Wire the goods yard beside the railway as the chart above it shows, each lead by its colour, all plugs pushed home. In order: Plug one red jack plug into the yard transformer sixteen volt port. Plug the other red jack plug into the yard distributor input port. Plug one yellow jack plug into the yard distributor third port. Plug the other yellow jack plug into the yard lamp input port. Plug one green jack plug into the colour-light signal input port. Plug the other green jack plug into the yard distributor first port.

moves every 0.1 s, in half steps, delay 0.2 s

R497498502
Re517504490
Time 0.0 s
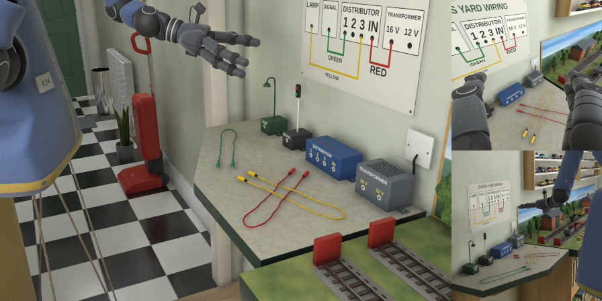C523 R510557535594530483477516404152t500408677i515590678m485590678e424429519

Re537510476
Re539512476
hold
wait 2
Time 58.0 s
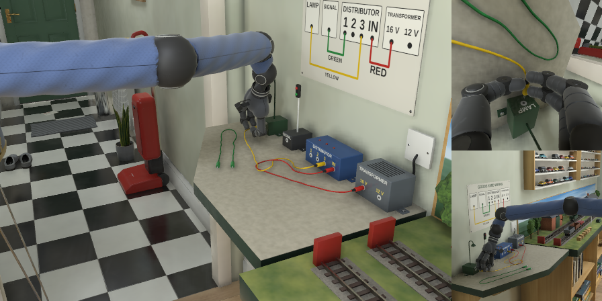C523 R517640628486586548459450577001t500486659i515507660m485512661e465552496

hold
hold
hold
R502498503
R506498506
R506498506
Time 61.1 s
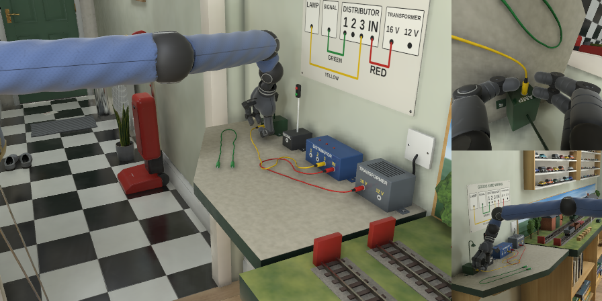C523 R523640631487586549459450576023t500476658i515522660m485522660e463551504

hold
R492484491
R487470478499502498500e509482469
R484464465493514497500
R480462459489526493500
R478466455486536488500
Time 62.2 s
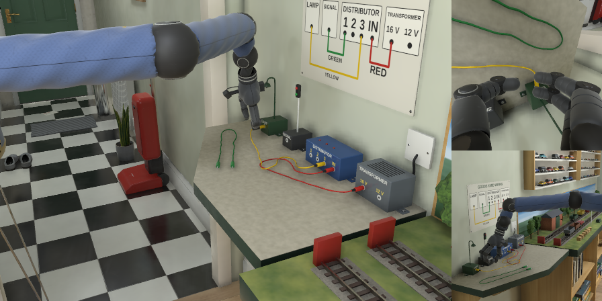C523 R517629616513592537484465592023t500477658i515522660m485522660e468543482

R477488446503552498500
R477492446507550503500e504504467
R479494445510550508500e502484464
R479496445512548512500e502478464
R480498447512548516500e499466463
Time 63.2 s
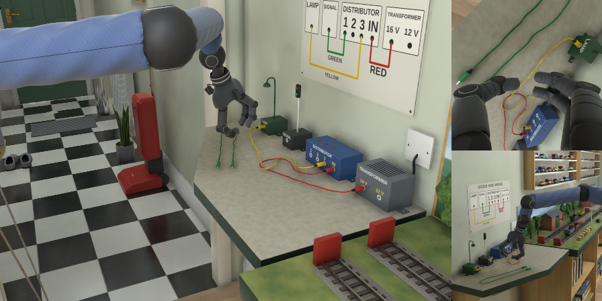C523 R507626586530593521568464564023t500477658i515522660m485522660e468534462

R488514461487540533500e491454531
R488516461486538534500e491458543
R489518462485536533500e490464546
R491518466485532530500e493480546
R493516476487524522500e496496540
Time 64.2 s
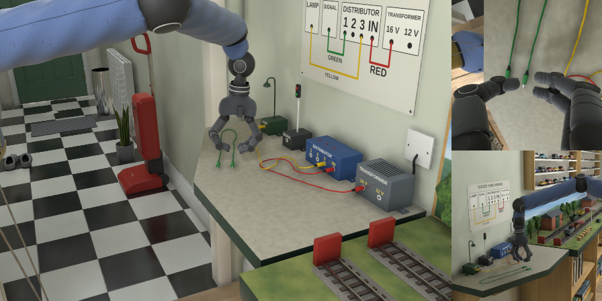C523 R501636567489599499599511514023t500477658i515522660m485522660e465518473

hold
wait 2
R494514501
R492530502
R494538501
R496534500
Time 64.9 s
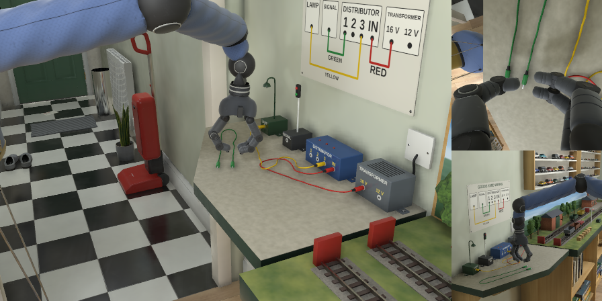C523 R501637567490599499598511514023t500477658i515522660m485522660e465519473

R494528501
R494520501
R496508500
hold
Ri500500501m500500501
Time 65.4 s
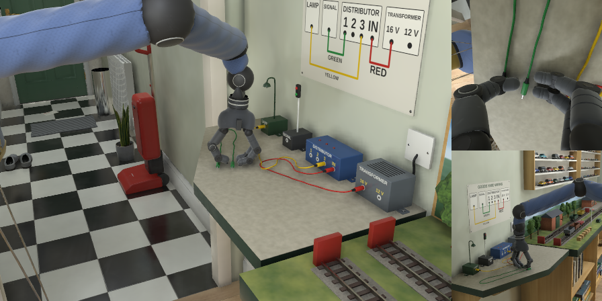C523 R500646567489599499598511514023t500477658i515522660m485522660e467525474

hold
hold
Rt500505500i500496500m500495500
Ri500495500
R497500502m500495500
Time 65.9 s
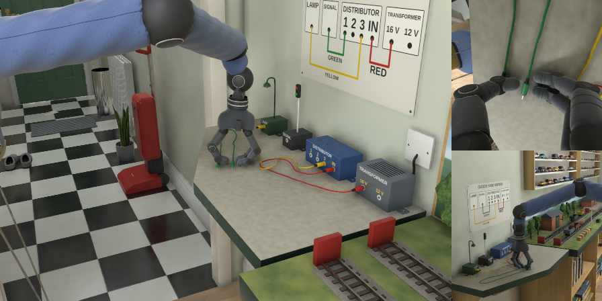C523 R500646567490599499599510514022t500477658i515521660m485521660e467525473

Rt500503500i500495500m500495500
Rt500503500i500495500m500495500
Rt500503500m500495500
Rt500504500i500495500m500495500
Rt500504500i500495500m500495500
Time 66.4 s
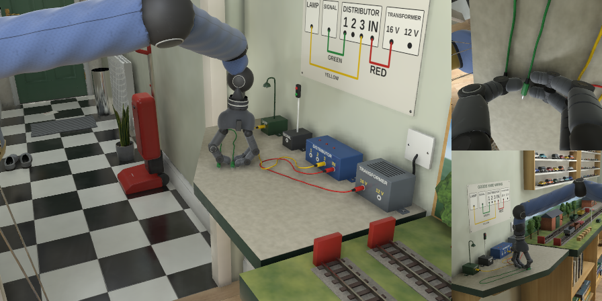C523 R500646567489599499598511514009t500482658i515514660m485514660e467525473

Rt500501500i500495500m500499500
Rt500499500i500495500m500501500
Ri500494500
Ri500494499
Rt500503499i500498498m500498499
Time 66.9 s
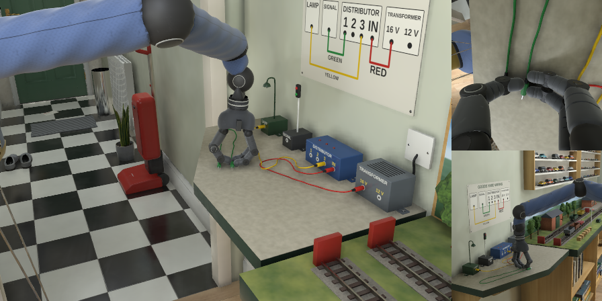C523 R500646567489599499598511514003t500484659i515510661m485511660e467525473

Rt500505499i500498498m500496499
Rt500505498
hold
hold
R498484501e498490504
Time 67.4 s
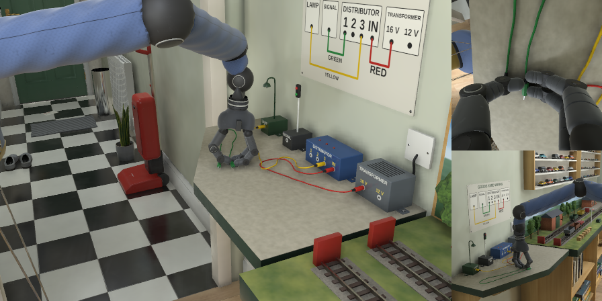C523 R500646567489599499598511514002t500484659i515507660m485511660e467525473

R501470502501496497500
R507458508505488490500
R509458511510478482500t500504498i500497498m500496498
R510460513514470473500t500505498i500496498
R513464513515464467500m500495498
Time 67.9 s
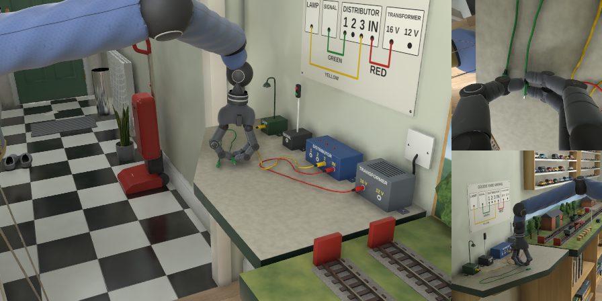C523 R500642567491600499598509516002t500484658i515507660m485511661e466521472

R513468518514462466500t500506497m500495497e494468459
R516470518512460465500i500495497m500494497
R515474521506458468500t500507496
R519478519502456468500i500494497m500493496
R520484521497454472500t500508496e493482497
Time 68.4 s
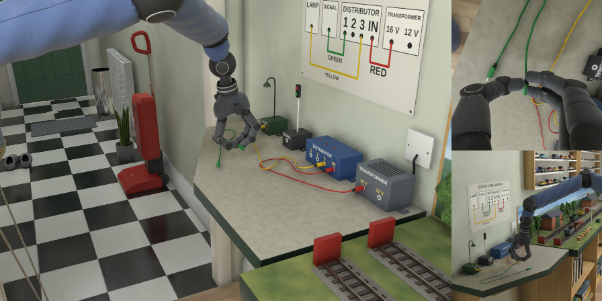C523 R505633571517598512587480545002t500485659i515507660m485511661e464511461

R522486522493454476500e493482509
R523490523489452481500t500509495i500493496m500492496e495484519
R524494525485452483500e497490525
R524498525483452487500e496490535
R524500525481452492500t500511494i500492495m500491495e495492543
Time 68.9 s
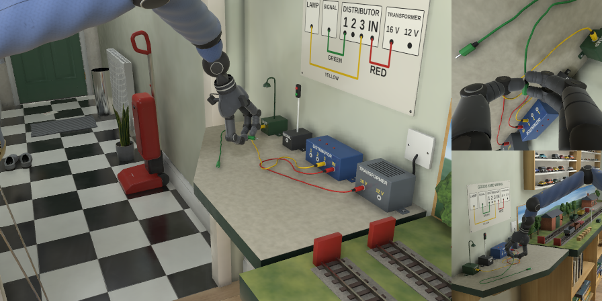C523 R513628578534592521549463579001t500485659i515506660m485511661e462505462

R526504524479452496500e493494551
R524508525477452500500i500491495m500490495e493500562
R524512525475454506500t500512493m500489494e493506574
R526514524476456510500e498526578
R526522524475456513500t500513492i500490494m500488494e499546584
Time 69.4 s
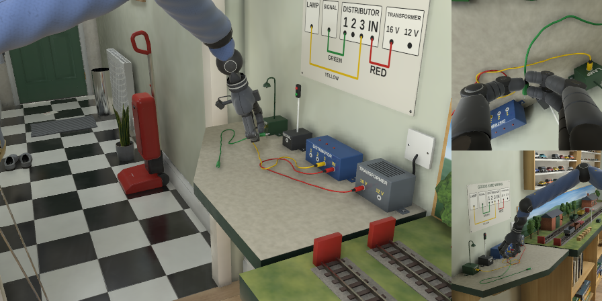C523 R520630584529594519506478597001t500485659i515506660m485511661e460502475

R526524524475458517500e497560595
R526522524478462518500e492564603
R528522523483468515500t500515491i500489493m500487493e490570607
R527516521491480508500e491566582
R525512518e494556560
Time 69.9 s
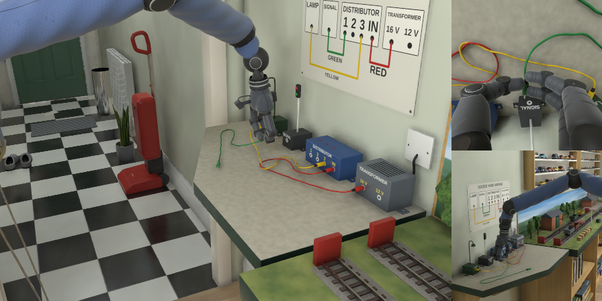C523 R527636589512599508471496596001t500485659i515506660m485511661e459512498

R514506508t500513492i500490494m500488493
R502500503499500498500t500511493i500492495m500490494
hold
hold
hold
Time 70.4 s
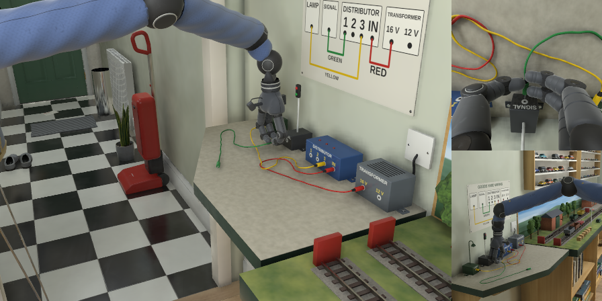C523 R533640593505600503459499591001t500485659i515506660m485511661e458521509

hold
hold
R502500503501500497500
R508500505
R510500505501500497500
R509498507e499526514
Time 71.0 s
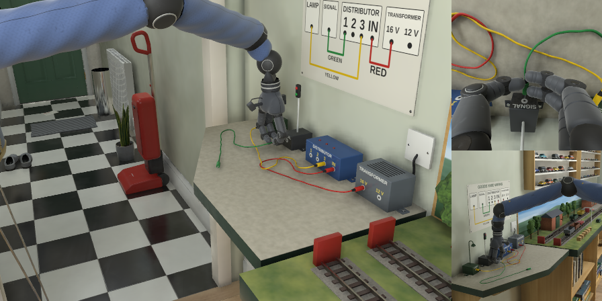C523 R534640593507600503459500591001t500485659i515506660m485511661e458521509

R506498506e500532516
R508496505e498530520
R510498505t500512493i500491495m500488494
R511498507t500513492i500490494m500487493
R512498509t500515491i500489493m500486492
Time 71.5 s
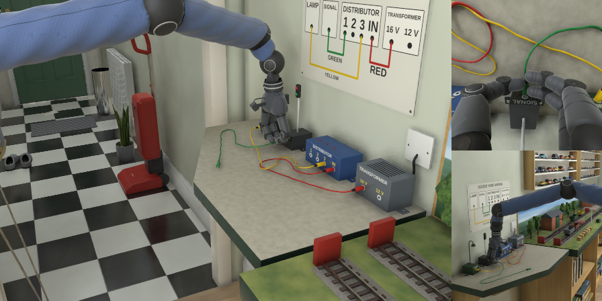C523 R537640595507600504459500591001t500485659i515506660m485511661e458525511

R516498507
R519496508
R514498508
hold
hold
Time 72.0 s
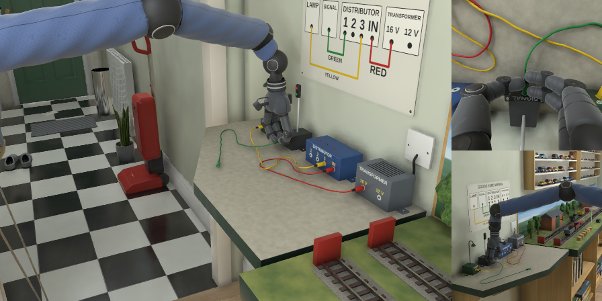C523 R539641596507600503459500591000t500485660i515506661m485511661e457527515

hold
R508498502t500513492i500491494m500489493
R503498501t500505495i500501497m500497496
R500498500t500495499i500509499m500507498
R497496499t500491501i500510499m500510499
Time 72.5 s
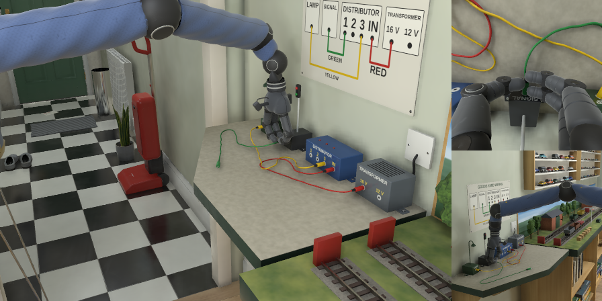C523 R539641596507600503459500591001t500485659i515506660m485511661e457528515

Rt500490502i500513500m500511500
R493496500t500494500i500510501m500509501
Rt500499499i500506501m500504501
Rm500500501
Rm500498500
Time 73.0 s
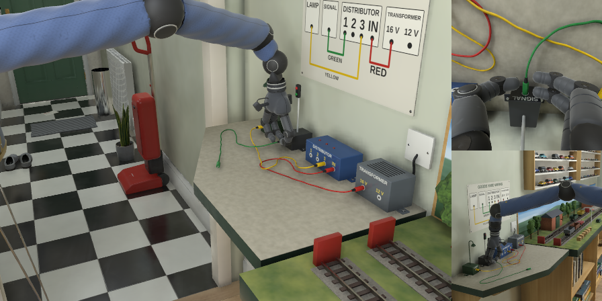C523 R539641596507600503459500591023t500476659i515521659m485523660e458527514

hold
hold
R496496500
R496494500
R489480497
R479466492501502497500
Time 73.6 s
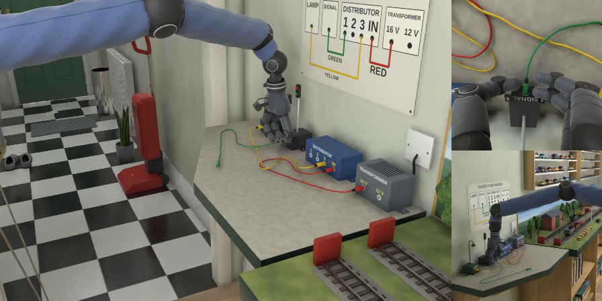C523 R538641595507600503459500591022t500477659i515521660m485522660e458527513

R467460485508512493500
R458462476513524487500
R455462471520536483500
R449466473525542483500
R447474474527544486500e518494386
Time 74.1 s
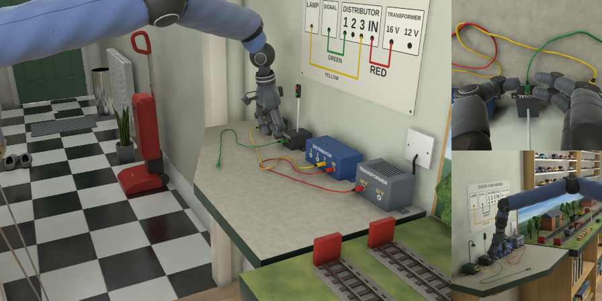C523 R532632592516598508471497596022t500477659i515522660m485522660e461518497

R448478475527544491500
R447482474527546495500
R446486472526548501500
R445492470522548505500
R445496470521548511500e504516456
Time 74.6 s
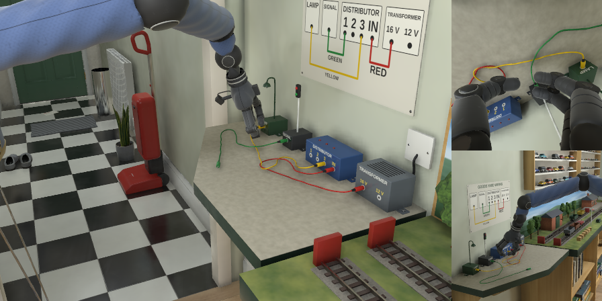C523 R518626584533592521512474596022t500477659i515522660m485522660e465516467

R446500472516548516500e503516466
R446502472513550518500e504522472
R446508472510550520500e505524485
R449512473506548522500e504520495
R450518474503548524500e504520507
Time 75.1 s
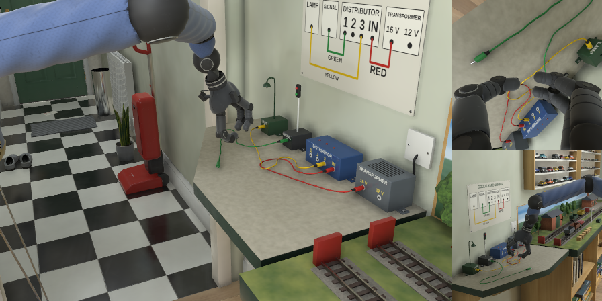C523 R504626576533592521556463574022t500477659i515522660m485522660e466520454

R451524476497548525500e504518519
R454526478494546525500e499492533
R460526480491542524500e495472538
R470522485491532517500e495472534
R481520492495520510500e497486525
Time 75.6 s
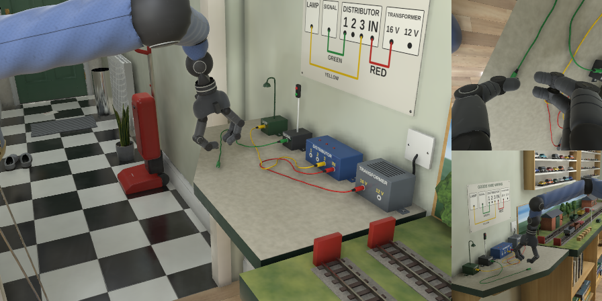C523 R491632569519598510589478541022t500477659i515522660m485522660e466522456

R491510496
R496502498499502503500
hold
hold
hold
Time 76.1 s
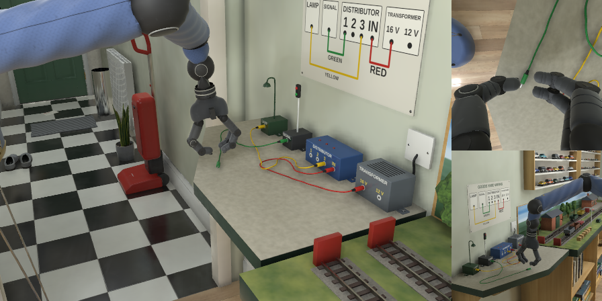C523 R488636567513599505595486529022t500477659i515522660m485522660e466518460

hold
hold
hold
R500514504
R501530506
R501538506
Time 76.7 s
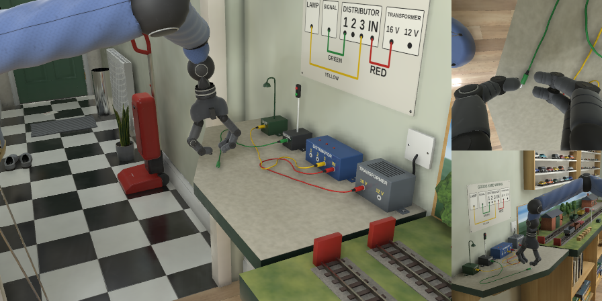C523 R488636567513599505594486530022t500477659i515522660m485522660e466518460

R503532505499500498500
R502526503
R499518503e502510503
R498508501
R498500501
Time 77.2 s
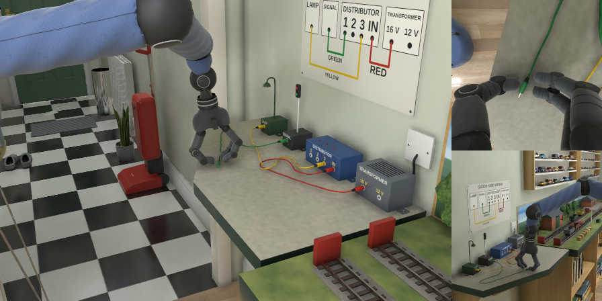C523 R489645568513599504594486530022t500477659i515522660m485522660e467524463

hold
R498500501
Rt500499501
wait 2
Rt500504501i500495500m500495500
hold
Ri500495500m500495500
Rt500503501i500495500m500495500
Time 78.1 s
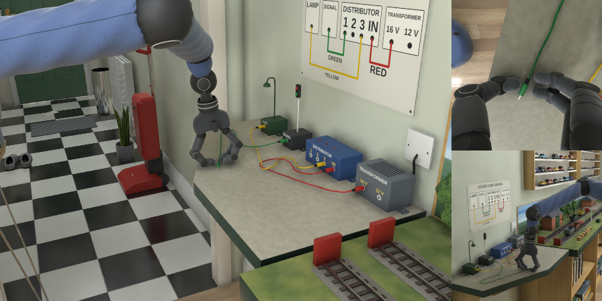C523 R489646568513599504594486530022t500477658i515521660m485522660e467524463

Ri500495500m500495500
Rt500503500i500495500m500495500
Rt500503500i500495500m500495500
Rt500504500i500495500m500495500
Rt500499501i500495500m500499500
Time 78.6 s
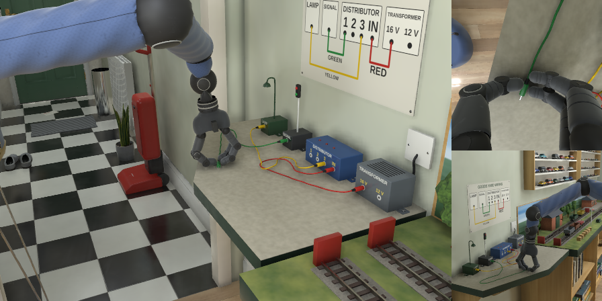C523 R489646568513599504594486530007t500484658i515513660m485513660e467524463

Rt500498500i500494499m500500499
Ri500494499
Ri500494499
Rt500503499i500499499m500497499
Rt500504499i500499498
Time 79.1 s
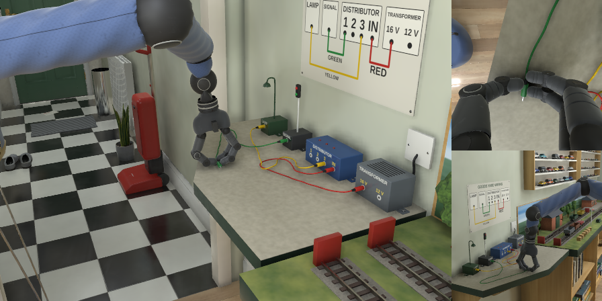C523 R489646568513599504594486530003t500483658i515507660m485511660e467524463

hold
Rm500497499
hold
hold
R496484500
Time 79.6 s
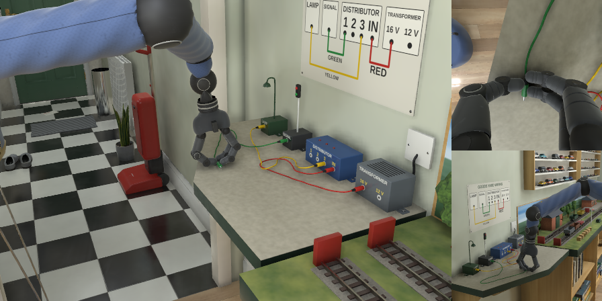C523 R489646568513599504594486530002t500484658i515507660m485511660e467524463

R497468499500498500500
R508454498503486493500t500504499i500498499m500496498
R519448496504474488500t500504498i500497499
R533444492505466481500t500505498m500495498
R541446491504458476500i500496498e489462455
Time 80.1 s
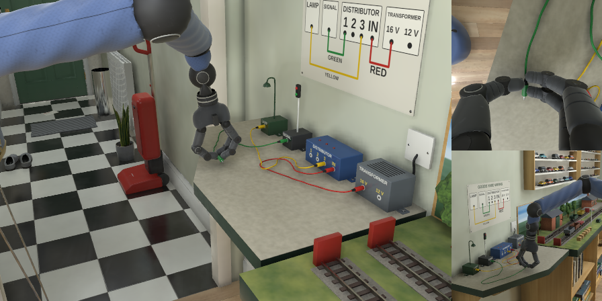C523 R491639567516598507592483536001t500485659i515507660m485511660e466521461

R549454492502454476500t500506497e490466460
R548460494498454478500i500496498m500494497e491474461
R550468493495454480500t500507497i500495498e493482469
R551476492490452480500t500507496i500495497m500493497e494486475
R553482491487452482500t500508495i500495497e494486487
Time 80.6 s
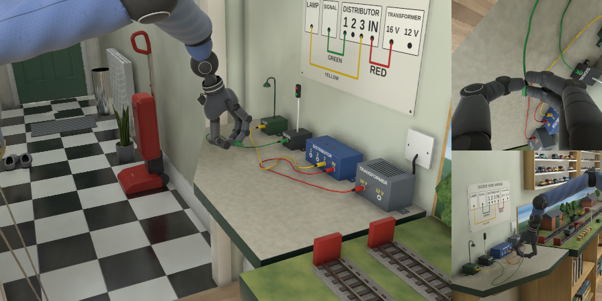C523 R503627565531594517565466568001t500485659i515506660m485511660e463511450

R553490491484452484500i500494497m500492496e495488496
R554496493481454488500t500509495e498492504
R554502493480454491500m500491496e500494516
R554506493479454496500t500510494i500494496e500496528
R554512493476454503500t500511494i500493496m500490495e502502538
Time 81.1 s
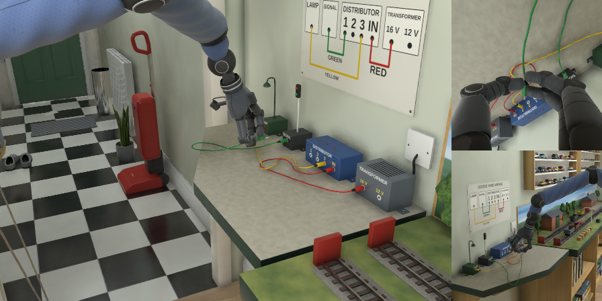C523 R517625563535592519527471592000t500485659i515505660m485511661e462506448

R552520494475454508500e505508558
R551526495476456514500e505512574
R549530496476458519500t500512492i500492495m500488494
R550530498477460521500e509546600
R549530501482464520500e513570602
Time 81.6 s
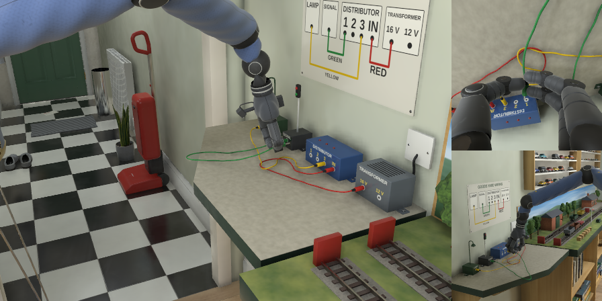C523 R532630560523597512486491599000t500486659i515504660m485511661e462505461

R546532503485470518500t500514491i500491494m500487493e509582600
R537526508490482511500e502570585
R526516512495494503500
R512504509
hold
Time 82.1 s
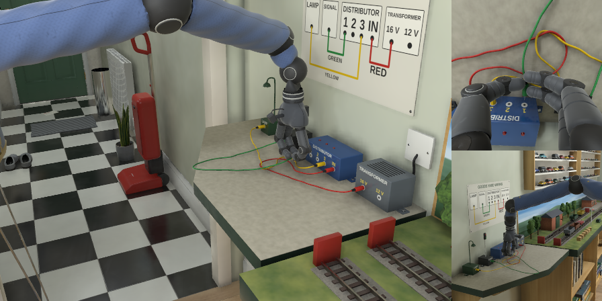C523 R546640560503600502458499591000t500486659i515504659m485511661e464520484

hold
hold
hold
hold
hold
R498496501
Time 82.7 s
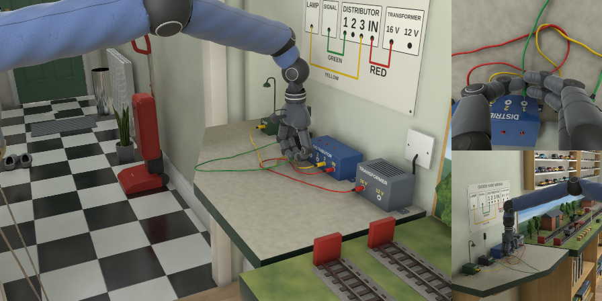C523 R547640561503600501458500591000t500486659i515503659m485511661e464522488

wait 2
R503498505
R510500508
R510500508
R508498505
R507498503
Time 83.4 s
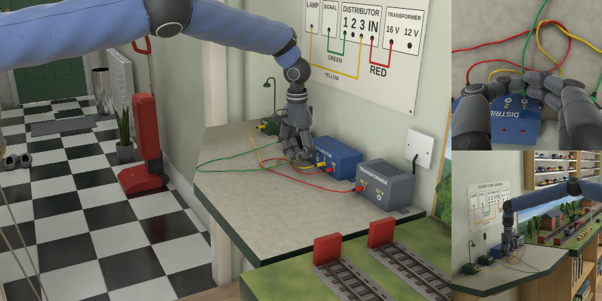C523 R548640561503600501458500591000t500486659i515503659m485511661e464523490

R508498505
R509496507
R512496509
R512498509
R515496510
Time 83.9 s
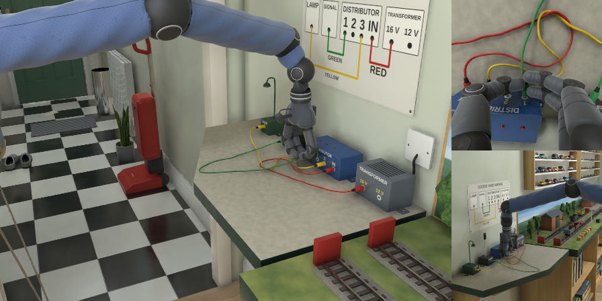C523 R551641563503600501458500591000t500486659i515503659m485511661e463525494

R515496510
R514496508
hold
hold
hold
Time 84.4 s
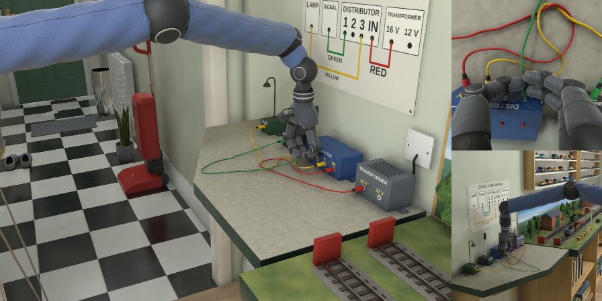C523 R553641564503600501458500591000t500486660i515504659m485511661e462528499

R507498503t500513492i500493496m500489494
R501498502t500505495i500503499m500497496
R498498501t500495499i500510500m500507498
R496496500t500491501i500516501m500510499
Rt500490502m500512500
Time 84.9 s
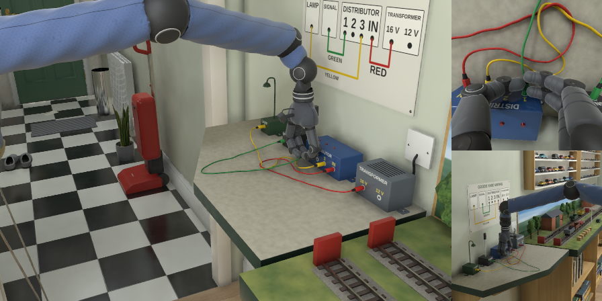C523 R553641564503600501458500591000t500486659i515505659m485511661e463527498

Rt500494500i500513502m500507501
Rt500499499i500505501m500502501
Ri500501500
Rm500499500
hold
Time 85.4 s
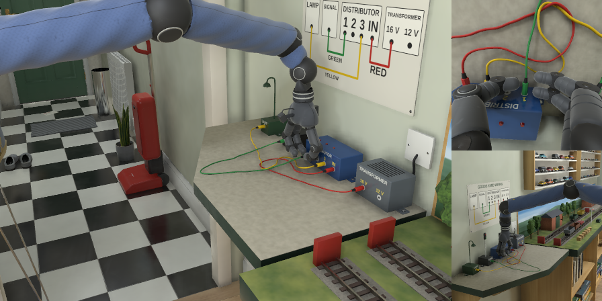C523 R553641564503600501458500591024t500476659i515523660m485522660e463526497

hold
hold
R489482497t500496500i500504500m500504500
R481466492502500499500t500487500i500512500m500513500
R471454487503500493500t500487501i500513501m500513501
R461452482505500490500m500510501
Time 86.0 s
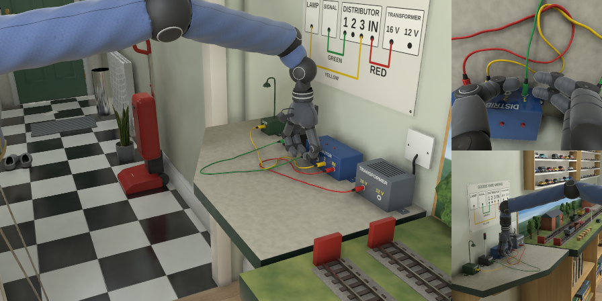C523 R552640563503600501458500591023t500476659i515522660m485522660e463525495

R454446478508500486500
R450446479510500482500
R445446479511500479500
R442444477512500477500
R442442477512498477500
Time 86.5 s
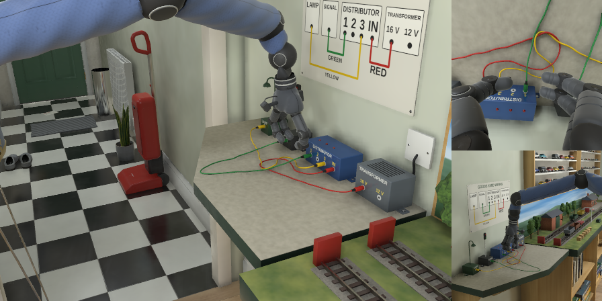C523 R543627558515599506458501591049t500463660i515535661m485535661e464510469

R443446478511498479500
R455458483509500483500
R468470489507500489500
R484486496504500495500
hold
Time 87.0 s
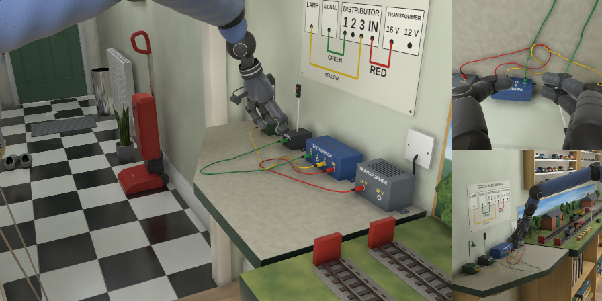C523 R529612553536592516458501591049t500463660i515535661m485535661e459500443

R497498502
R497496502
hold
hold
hold
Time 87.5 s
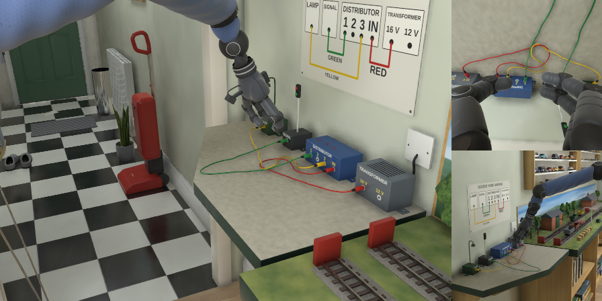C523 R527611552538591517458500591049t500463660i515535661m485535661e458500440

hold
hold
hold
hold
hold
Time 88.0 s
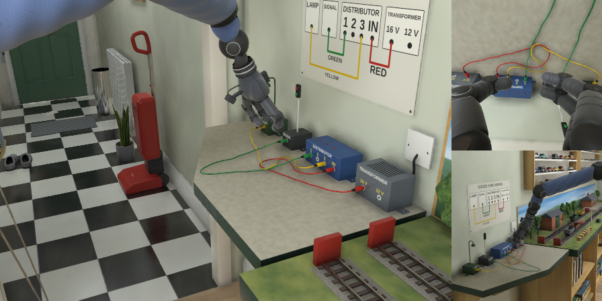C523 R527611552538591517458500591049t500463660i515535661m485535661e458500440

hold
hold
hold
